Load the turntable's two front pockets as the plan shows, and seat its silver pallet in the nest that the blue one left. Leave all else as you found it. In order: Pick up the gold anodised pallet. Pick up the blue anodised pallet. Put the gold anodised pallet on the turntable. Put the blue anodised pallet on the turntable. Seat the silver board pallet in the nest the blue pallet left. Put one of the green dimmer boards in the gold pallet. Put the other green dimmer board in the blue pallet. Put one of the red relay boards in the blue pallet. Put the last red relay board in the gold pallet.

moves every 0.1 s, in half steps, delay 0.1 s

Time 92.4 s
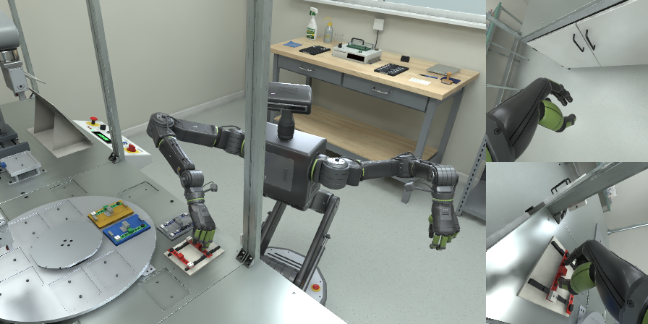C531 R464731497470591471571501430015t515525624i515568626m506543574r490540566l479539560e421664588 L660717491511597520505479598025t515473624i524433625m507433626r490460566l479461559e662696573

Rt500504500i501492500
Rt500499500
Ri501494500
Ri501492499
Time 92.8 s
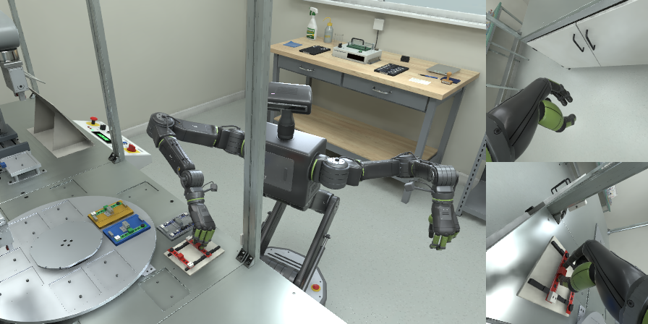C531 R464730497470591471571501430007t515529625i516559626m506544574r490540566l479539560e421664588 L660717491511597520505479598025t515473624i524433625m507433626r490460566l479461559e662696573

Rt500505499i501494498
Rt501514496i502488495m500500498r500500498l500501498
Rt502521494i503484493m500500497r500500497l500500497
R498496499t501514496i502490496m500500497r500500497
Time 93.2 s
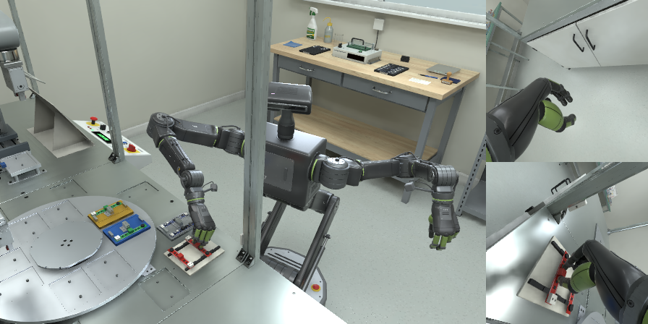C531 R464731497470591471571501430006t515528624i516555625m506544573r490540566l479539559e421664588 L660717491511597520505479598025t515473624i524433625m507433626r490460566l479461559e662696573

R498488499t500511497i501492497m500500497r500500497l501500497
R497476501t500512497i501490496m500500497r500500497
R496460501500502500500t501509498i501490497m500500497r500500497l501501498
R489456502500506500500m500500497r500500497l500500498
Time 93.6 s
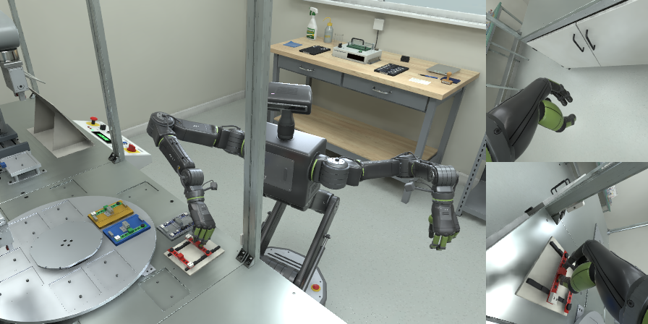C531 R464728497470591471571501429005t515530624i516556626m506544569r490540562l479539555e421663588 L660717491511597520505479598025t515473624i524433625m507433626r490460566l479461559e662696573

R479466505501512498500m500500497l500500498
R469478508499518497500m500500497r500501497l500500498
R462490512499524497500
R453496513501530498500m500501498l500501499e497492526
